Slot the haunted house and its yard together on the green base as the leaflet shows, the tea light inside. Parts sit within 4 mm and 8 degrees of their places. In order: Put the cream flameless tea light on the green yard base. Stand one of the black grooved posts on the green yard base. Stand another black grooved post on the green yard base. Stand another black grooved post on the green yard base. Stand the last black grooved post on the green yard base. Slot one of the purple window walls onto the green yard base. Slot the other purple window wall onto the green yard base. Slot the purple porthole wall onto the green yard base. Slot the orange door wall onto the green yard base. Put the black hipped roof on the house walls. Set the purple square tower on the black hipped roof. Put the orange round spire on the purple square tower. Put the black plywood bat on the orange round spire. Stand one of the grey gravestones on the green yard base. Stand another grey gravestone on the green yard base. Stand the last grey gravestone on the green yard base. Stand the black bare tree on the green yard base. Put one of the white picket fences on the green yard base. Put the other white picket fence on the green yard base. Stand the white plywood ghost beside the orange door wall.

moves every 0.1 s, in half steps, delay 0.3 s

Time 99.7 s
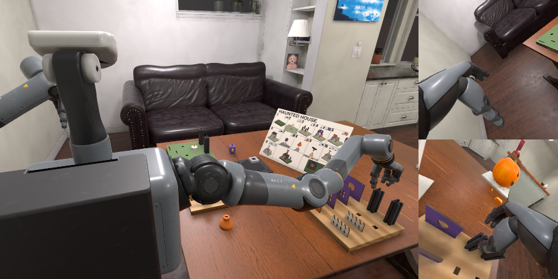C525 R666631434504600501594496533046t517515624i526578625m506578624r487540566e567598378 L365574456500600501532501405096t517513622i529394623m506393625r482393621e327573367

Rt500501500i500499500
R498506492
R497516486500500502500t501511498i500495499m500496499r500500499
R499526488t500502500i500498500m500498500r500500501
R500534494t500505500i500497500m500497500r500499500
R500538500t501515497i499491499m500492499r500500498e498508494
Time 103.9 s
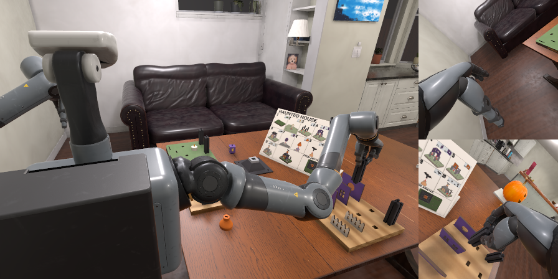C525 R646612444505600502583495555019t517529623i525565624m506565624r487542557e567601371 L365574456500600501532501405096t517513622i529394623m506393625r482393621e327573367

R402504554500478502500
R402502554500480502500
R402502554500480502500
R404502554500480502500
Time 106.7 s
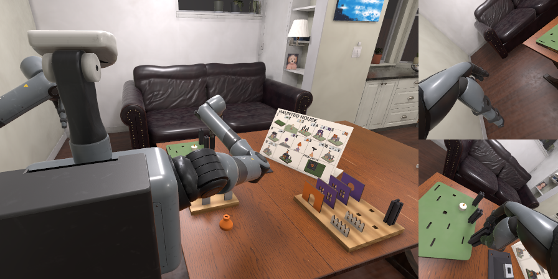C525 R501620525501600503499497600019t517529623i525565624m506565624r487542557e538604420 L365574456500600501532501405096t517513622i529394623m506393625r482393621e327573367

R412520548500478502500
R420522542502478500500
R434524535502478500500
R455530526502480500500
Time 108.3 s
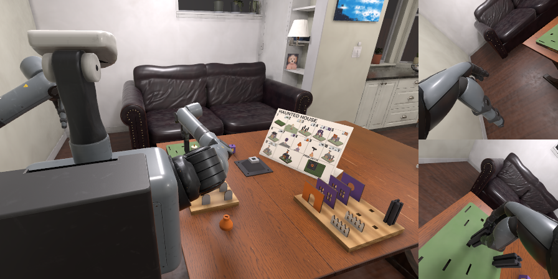C525 R467634543499600503464497593019t517529623i525565625m506564624r486543557e508600436 L365574456500600501532501405096t517513622i529394623m506393625r482393621e327573367

R500506496
R500510498
R500512500
R500512500
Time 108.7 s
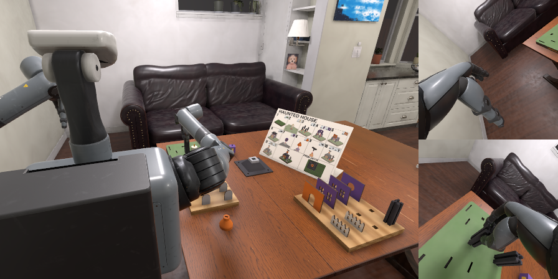C525 R468635542499600503464497593019t517529623i525565625m506564624r486543557e509601435 L365574456500600501532501405096t517513622i529394623m506393625r482393621e327573367

hold
R500508500
R500508500
hold
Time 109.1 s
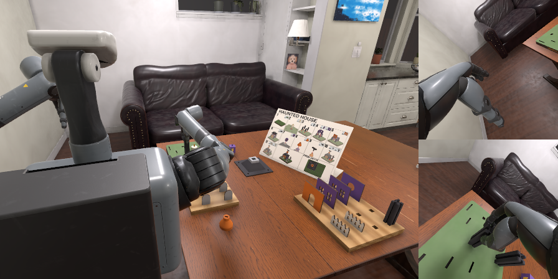C525 R468637542499600503464496593019t517529623i525565625m506564624r486543557e509602435 L365574455500600501532501405096t517513622i529394623m506393625r482393621e327573367

R502506500
R502494500
R502484500
R500484500
hold
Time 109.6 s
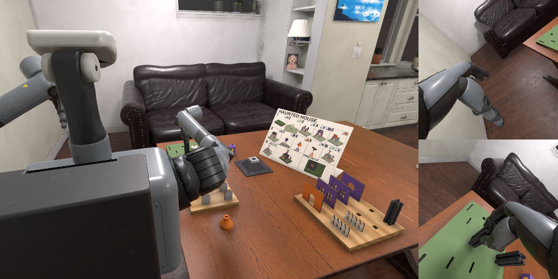C525 R467637542499600503464496593019t517529623i525565625m506564624r486543557e509602435 L365574455500600501532501405096t517513622i529394623m506393625r482393621e327573367

hold
hold
R500500502500498500500
R500502502500498502500
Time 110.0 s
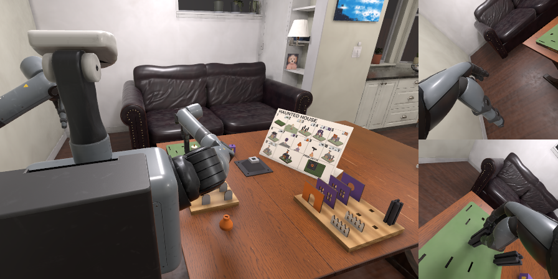C525 R468635541499600503464497593019t517529623i525565625m506564624r486543557e509601435 L365574456500600501532501405096t517513622i529394623m506393625r482393621e327573367

R500506500
R500510500
R500512500
R500512500
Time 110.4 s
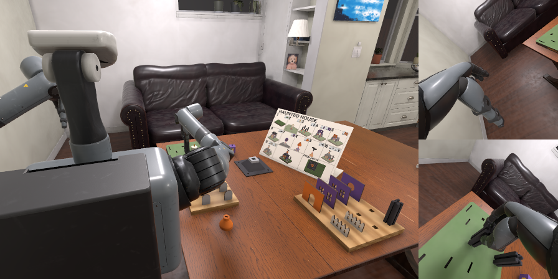C525 R467635542498600503464496593019t517529623i525565625m506564624r486543557e509601435 L365574456500600501532501405096t517513622i529394623m506393625r482393621e327573367

hold
R500502500
hold
hold
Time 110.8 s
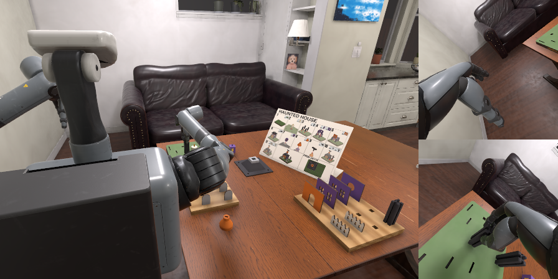C525 R467637542498600503464496593019t517529623i525565625m506564624r486543557e509602435 L365574456500600501532501405096t517513622i529394623m506393625r482393621e327573367

R500502500
R500506500
R500510498i499481492m500484493
R500508498
R500504500
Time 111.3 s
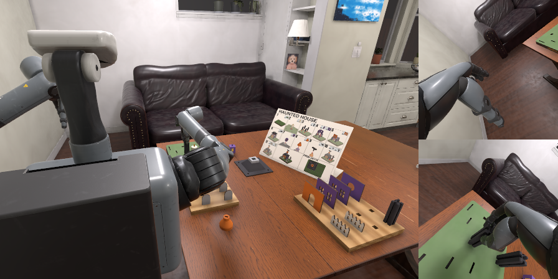C525 R467638542498600503464496593019t517529623i525565625m506564624r486543557e509602435 L365574456500600501532501405096t517513622i529394623m506393625r482393621e327573367

hold
hold
R500498500t503526491i499486495m500488495
Rt501509498i500495499m500496499
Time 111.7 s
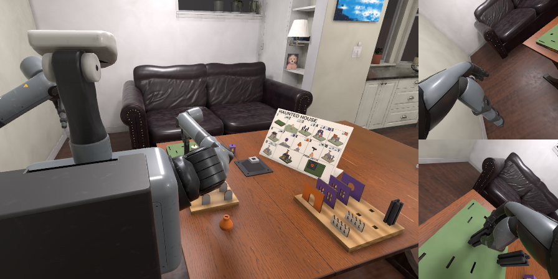C525 R468640542498600503464496593019t517529623i525565624m506564624r486543557e509603435 L365574456500600501532501405096t517513622i529394623m506393625r482393621e327573367

R500496500t500499500i500501500m500501500
Rt500499500
Rt500499500i500502500m500502500
R500496500t500499500i500502500m500502500
R500486498t500494500i501506500m500506500r500499502
R502474498t500489500i501511500m500510500r500499505
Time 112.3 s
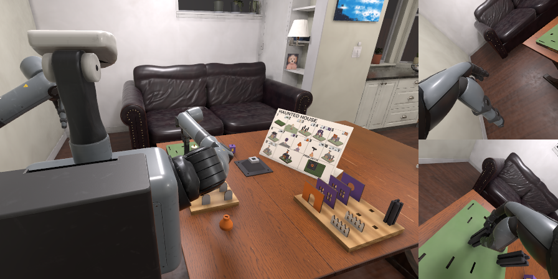C525 R467639542498600503464496593024t516526623i525567624m506566625r486543557e509602435 L365574456500600501532501405096t517513622i529394623m506393625r482393621e327573367

R504456498500504500500i501509500m500509500r500499505
R508440494500508500500i500505500r500499506e518480505
R535440476500518500500i500501500r500499505
R566452459500526500500m500501500r500499504
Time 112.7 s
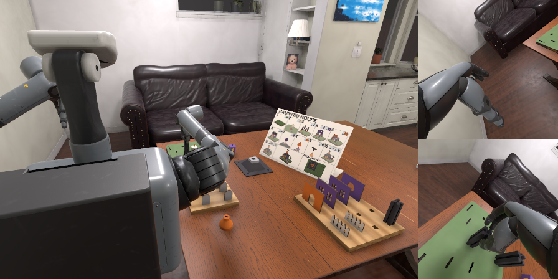C525 R468635542498600503464496593040t516519624i526576625m506574625r487542560e509602435 L365574456500600501532501405096t517513622i529394623m506393625r482393621e327573367

R586466448498526500500
R593474444498524500500
R595482444500524500500
R593486446500522500500
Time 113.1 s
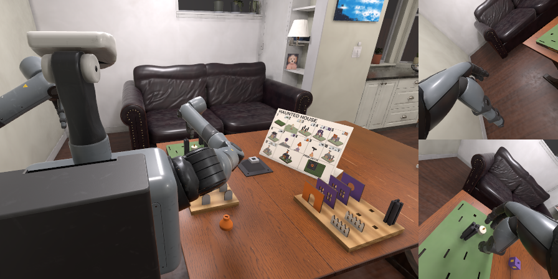C525 R477624536498600504478496597046t516515623i526578624m506578625r487540566e518601433 L365574456500600501532501405096t517513622i529394623m506393625r482393621e327573367

R595488446498520500500
R598488446498520500500
R598490446498518500500
R599492444498518500500
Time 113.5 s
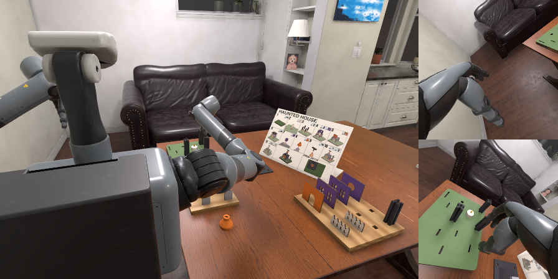C525 R497620524499600505495495600047t516515623i526578624m506578625r487540566e535604423 L365574456500600501532501405096t517513622i529394623m506393625r482393621e327573367

R597492444498518500500
R597494444498518498500
R597494442498520498500
R599496440498520500500
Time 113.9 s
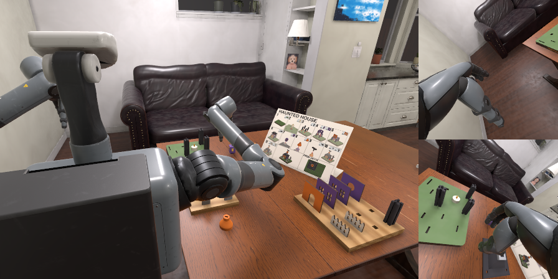C525 R518617512499600505508495600047t516515623i526578624m506578625r487540566e548605411 L365574456500600501532501405096t517513622i529394623m506393625r482393621e327573367

R597496442498518500500
R599498442498518500500
R599498442498518500500
R597500440498518500500
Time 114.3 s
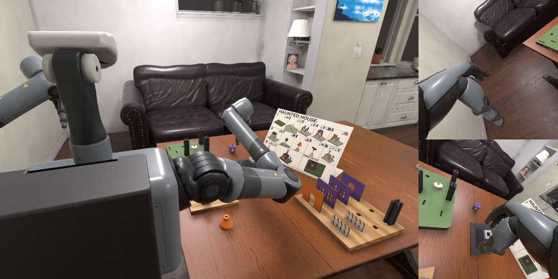C525 R538616500500600504522496597047t516515623i526578624m506578625r487540566e557606397 L365574456500600501532501405096t517513622i529394623m506393625r482393621e327573367

R599498440498518498500e513510443
R597500442498518498500e510508446
R597500442498518500500e506510452
R597500442500518500500e504510456
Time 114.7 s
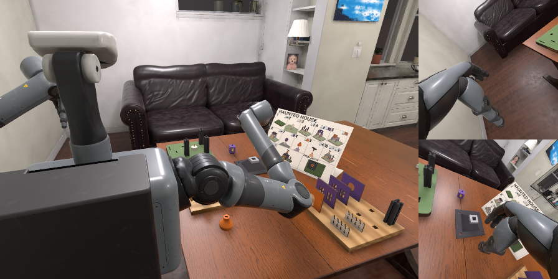C525 R558615487501600504535496594047t516515623i526578624m506578625r487540566e561609384 L365574456500600501532501405096t517513622i529394623m506393625r482393621e327573367

R595502442500518498500
R595502440498518498500
R595502442498518500500
R597502442500518500500
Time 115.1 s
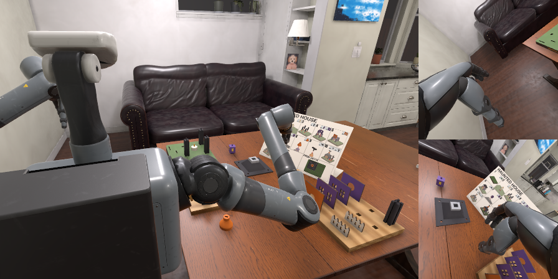C525 R579615475501600504547496588047t516515623i526578624m506578625r487540566e562611374 L365574456500600501532501405096t517513622i529394623m506393625r482393621e327573367

R597502442500518500500
R595502442498518498500
R593504442498518498500
R595504442500518498500e505490480
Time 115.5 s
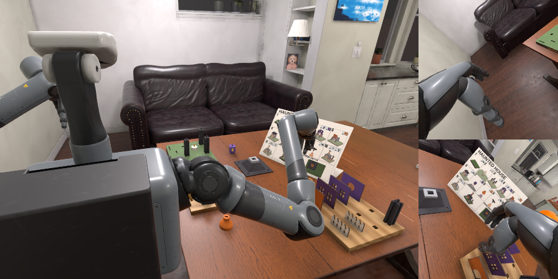C525 R600615462502600504558496581047t516515623i526578624m506578625r487540566e562613366 L365574456500600501532501405096t517513622i529394623m506393625r482393621e327573367

R595506442500518500500e507486482
R593506442500518500500
R595506442500520498500
R593508444500520498500
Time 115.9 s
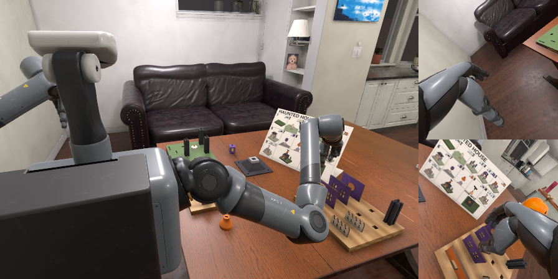C525 R620616449503600503568496573047t516515623i526578624m506578625r487540566e563612362 L365574456500600501532501405096t517513622i529394623m506393625r482393621e327573367

R593510444500520498500
R593510444498520498500
R593512444498522498500
R593514444500522498500
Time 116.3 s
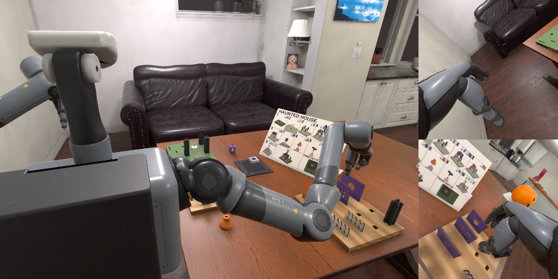C525 R640618437503600503578496562047t516515623i526578624m506578625r487540566e564608361 L365574456500600501532501405096t517513622i529394623m506393625r482393621e327573367

R584520450500522498500
R576522455500522498500
R562528465500524498500
R545532474500522498500
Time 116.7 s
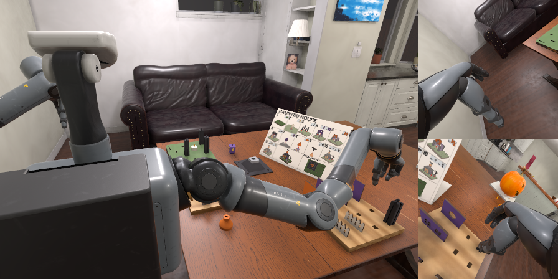C525 R660621424503600502587496549047t516515623i526578624m506578625r487540566e567602363 L365574456500600501532501405096t517513622i529394623m506393625r482393621e327573367

R525534487498514498500
R508532496498506498500
R500520500500502498500
hold
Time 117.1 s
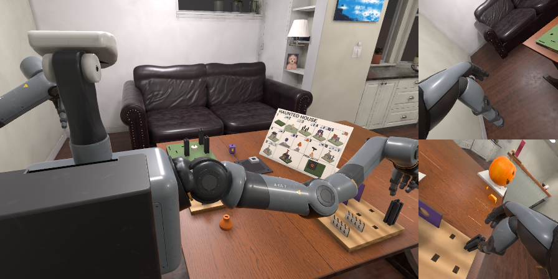C525 R672627417503600501594497535047t516515623i526578624m506578625r487540566e568597369 L365574456500600501532501405096t517513622i529394623m506393625r482393621e327573367

hold
hold
hold
hold
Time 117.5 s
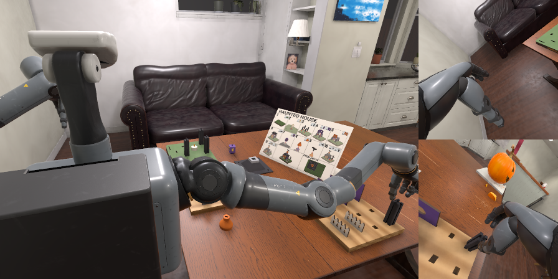C525 R672631417504600501594496534047t516515623i526578624m506578625r487540566e568598369 L365574456500600501532501405096t517513622i529394623m506393625r482393621e327573367

hold
R500498500500502500500
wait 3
R498508492t501501500i500499500m500499500
R497516486t501510499i500496500m500495499r500500499
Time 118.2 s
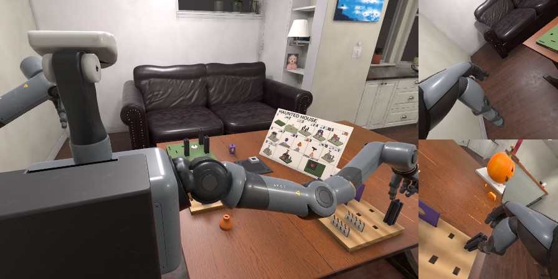C525 R672630417504600501594496533047t516515623i526578624m506578625r487540566e568598370 L365574456500600501532501405096t517513622i529394623m506393625r482393621e327573367

R499522488t500503500i500498500m500498500r500500501
R500526496t500506500i500497500m500497500r500500501
R500526502t501517497i499491499m500491498r500500498
R498528500t500502500i500498500m500498500r500500499
R500526500t500494501m500502501r500500501
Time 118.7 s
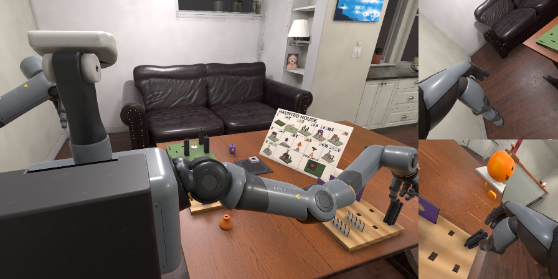C525 R672633415504600501594496533038t517521623i526575625m506575624r487540566e567600368 L365574456500600501532501405096t517513622i529394623m506393625r482393621e327573367

R500526500t500489501i500504500
R500514500t500494500i500502500r500500501
Rt500498500
hold
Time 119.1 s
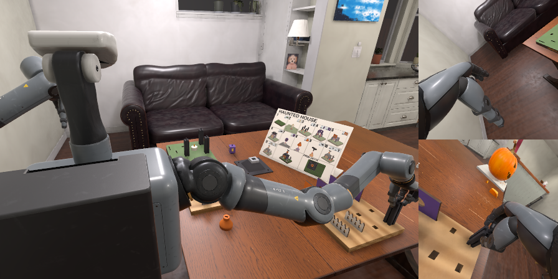C525 R672639415504600501594496533031t517525623i526572624m506572624r487540566e567602368 L365574456500600501532501405096t517513622i529394623m506393625r482393621e327573367

hold
R500500500t500501500
Rt500503500i500498500m500497499
Rt500505500i500496500m500494499
Rt500505500m500495500
Rt500504500i500496500m500496500
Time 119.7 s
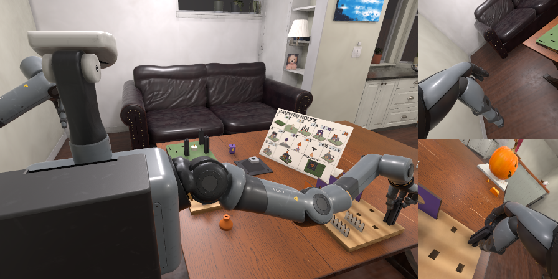C525 R672641415504600501594496533038t517519623i526574624m506574625r487540567e566603368 L365574456500600501532501405096t517513622i529394623m506393625r482393621e327573367

Rt500504500i500496500m500496500
Ri500496500m500495500
Rt500504500i500496500m500496500
Rt500499500i500496500m500501500
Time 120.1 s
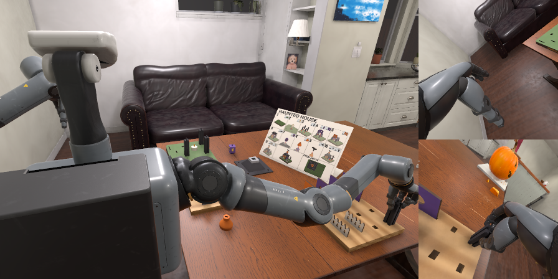C525 R672641415504600501594496533028t517524623i526570624m506568624r487540567e566603368 L365574456500600501532501405096t517513622i529394623m506393625r482393621e327573367

Rt500506499i500498500m500497499
Rt502521494i499492498m500490496r500500497
Rt504533487i499486495m500484493
Rt504535485i499483494m500483493r500500497
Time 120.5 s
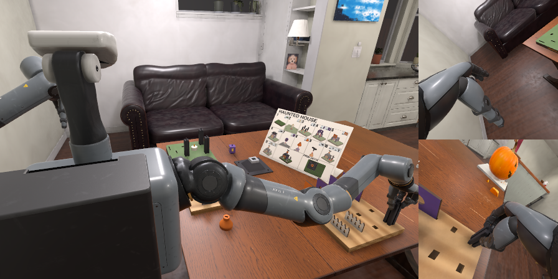C525 R672641415504600501594496533024t517526624i525566625m506565625r487540567e566603368 L365574456500600501532501405096t517513622i529394623m506393625r482393621e327573367

Rt504535485i499482493m500482492r500500497
Rr500500497
Rr500500497
Rr500500497
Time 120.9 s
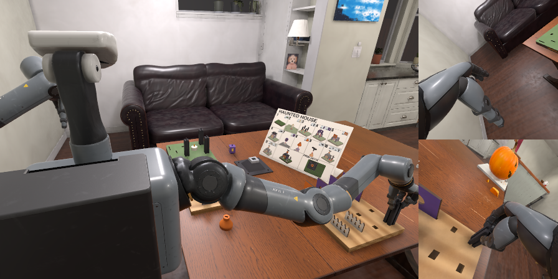C525 R672641415504600501594496533019t517529623i525566625m506564624r487540564e566603368 L365574456500600501532501405096t517513622i529394623m506393625r482393621e327573367

hold
R500496500r500501497
R500486500
R500472500500498500500
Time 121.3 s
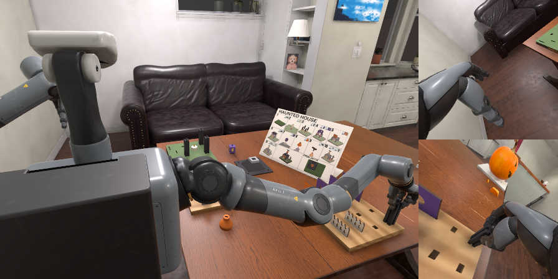C525 R672641415504600501594496533019t516529623i525565624m506564624r487540560e566603368 L365574456500600501532501405096t517513622i529394623m506393625r482393621e327573367

R496452502500494500500r500501499
R490438506500490500500e507480482
R469430517500484500500
R449430528500478500500
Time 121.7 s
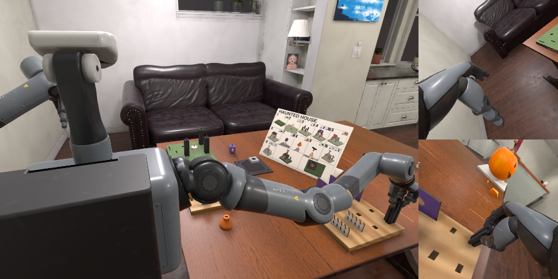C525 R672638415504600501594496533019t516529623i525565624m506564624r487541557e567602368 L365574456500600501532501405096t517513622i529394623m506393625r482393621e327573367

R432440539500476500500
R422450547500476500500
R414458552500476502500
R411466556500478502500
